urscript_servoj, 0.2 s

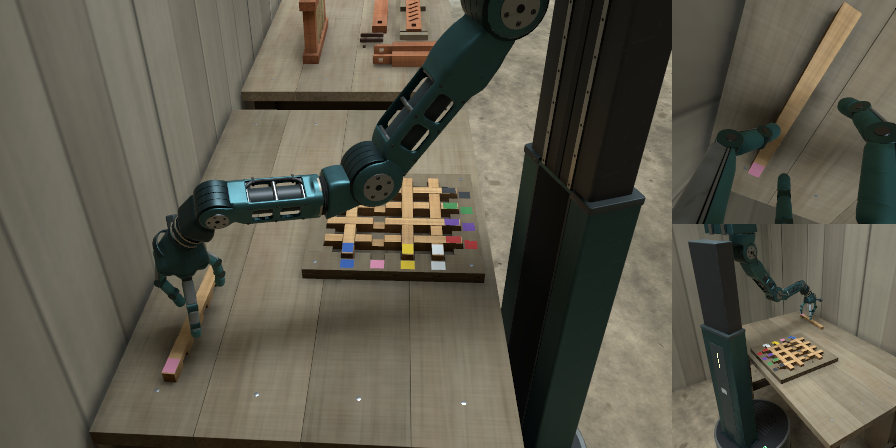R joints 1 32 64 -20 -56 -151, 631 -47 56, 6 -3 -100, -90 43 -7, 95, tips 0 -14 152, 66 38 152, -66 38 153. Torso joints 761. Base. Camera 574 900 890, -19 -78 -60, -96 26 -4
servoj([0.0188, 0.5532, 1.1187, -0.3541, -0.9786, -2.6282])
rq_move(92)
set_thumb([0.000, -0.014, 0.152])
set_index([0.066, 0.038, 0.152])
set_middle([-0.066, 0.038, 0.153])
set_torso([0.761])
set_base([0.000, 0.000, 0.0000])

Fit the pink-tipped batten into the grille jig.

servoj([0.0406, 0.5489, 1.0899, -0.3107, -0.9113, -2.6883])
rq_move(91)
set_base([0.000, 0.000, 0.0001])
